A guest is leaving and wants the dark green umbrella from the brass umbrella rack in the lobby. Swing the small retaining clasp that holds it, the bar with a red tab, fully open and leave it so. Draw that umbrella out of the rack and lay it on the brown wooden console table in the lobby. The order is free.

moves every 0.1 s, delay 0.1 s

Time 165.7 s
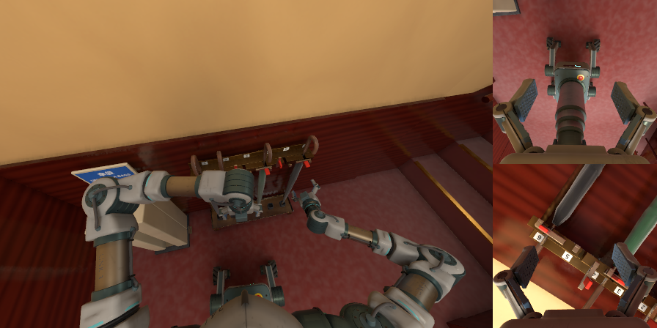C557 R567689338507544590428564474096e632646252 L495647291499600500600501509096e415603289 E494556

R474495498516484474500e490506514
R474495495516485476500e491504513
R474494493515486479500e491503513
R477495492514488482500e493503511
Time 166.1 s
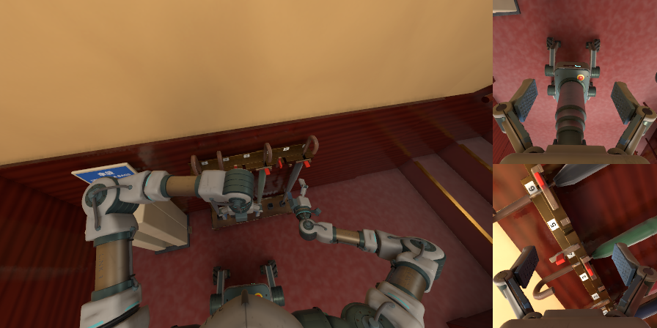C557 R555688338495518598471594481096e627649260 L495647292499600500600501509096e415603289 E494556

R479495492512489484500e493502510
R482495491510491487500e494501508
R485495491509493490500e495501507
R489496494507495493500e496500506
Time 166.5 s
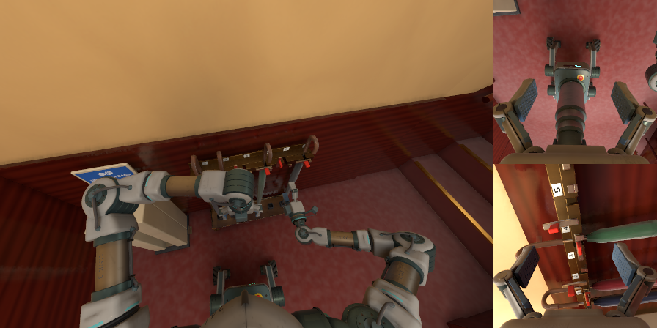C557 R547686334484505599493600493096e626649262 L495647291499600500600501509096e415603289 E494556

R493497496504497496500
hold
hold
hold
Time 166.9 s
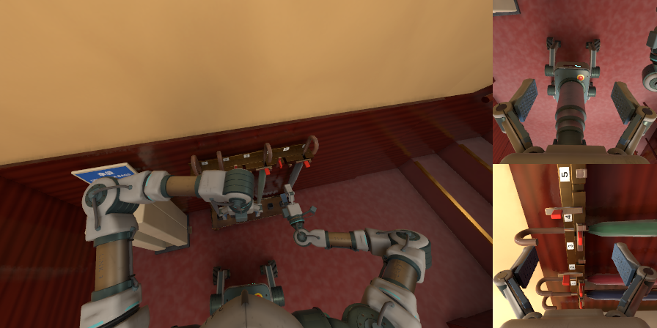C557 R544686333479500598500600500096e625649264 L495647291499600500600501509096e415603289 E494556

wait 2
R498497499
hold
R499497499
hold
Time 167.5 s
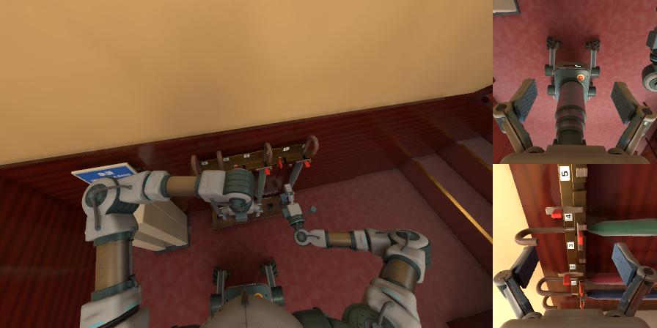C557 R544685333480500598500600500096e625649264 L495647291499600500600501509096e415603289 E494556

hold
R498498500500500500460
R491500504500500500460
R483502509500500499460
R474504516500500499460
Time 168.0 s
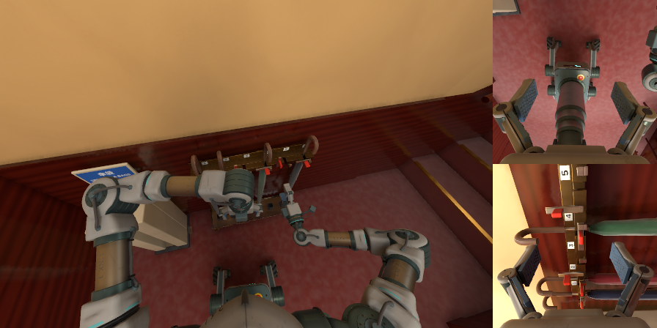C557 R543685334479500598499600500085e623650265 L495647292499600500600501509096e415603289 E494556

R469504521500500500473
R471503525e472510524
R476502527e475505522
R485500526500500499500e482501516
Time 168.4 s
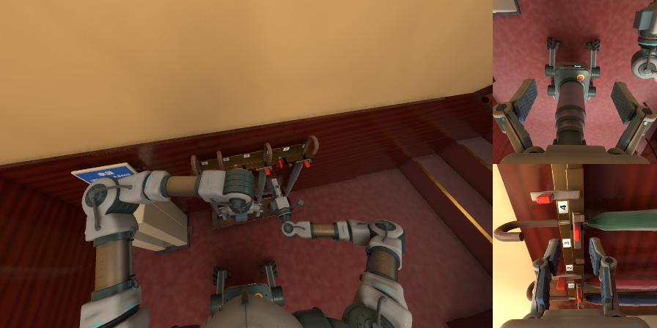C557 R531688343480500598500600500040e613655274 L495647291499600500600501509096e415603289 E494556

R492499523e487500511
R495498520e491499509
R496498517e492499507
R498498510e495499504
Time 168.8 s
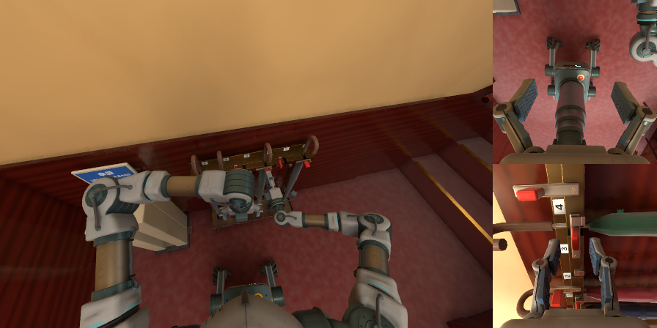C557 R527688354480500598500600500040e607655279 L495647291499600500600501509096e415603289 E494556

hold
hold
hold
R499496499502500493482 L488496496
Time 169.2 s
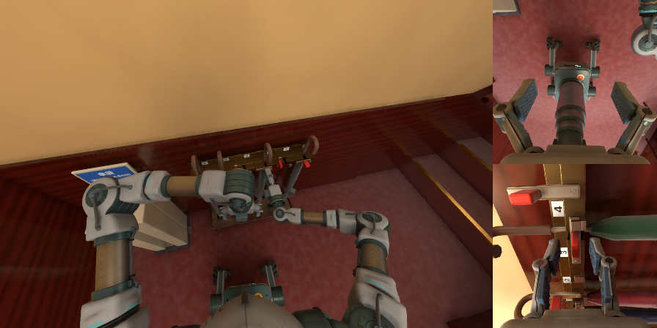C557 R526688356480500598500600500040e607655280 L495647291499600500600501509096e415603289 E494556

R499492498503500487500 L475493491
R498490498504500483500 L463491488
R498490499504500482500 L457490486
R497488499505500481500e497489508 L454489485
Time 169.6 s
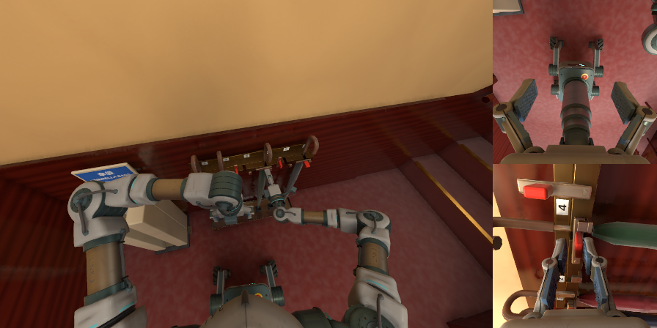C557 R526687356480501598517599503022e606653281 L486645289500600500600500509096e406603285 E494556

R496488499505500481500 L453489485
R495489498504500481500 L453489485
R495490498504500481500 L453488485e461501467
R494490498504500482500 L454488485e463500464
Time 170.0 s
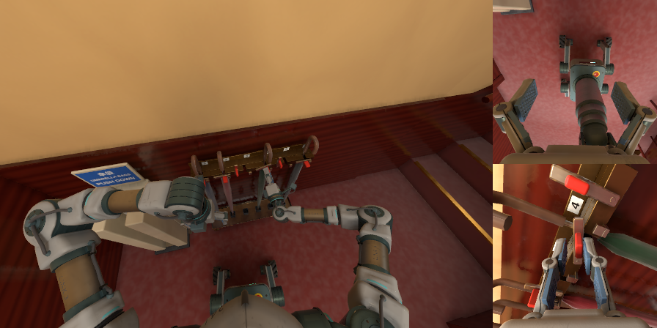C557 R525682356480501598547588509022e606647284 L464640282500600500600500509096e384604270 E494556

R493490498504500482500 L453488485500500501500e465497459
R491492498504500481500 L453489485e465498455
R490491497504500481500e492495507 L453488485e469502454
R490492497504500482500e490492509 L454489485e474508456
